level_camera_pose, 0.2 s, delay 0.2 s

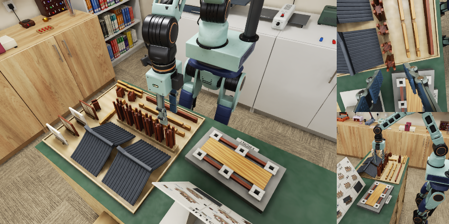R -28 491 466, 1 100 1, 52 -1 85, 51. Base. Camera 691, -4 72 69, 100 6 0
R493623367501600501552499585051 B500500500

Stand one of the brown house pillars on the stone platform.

R494624365501600500556499583051
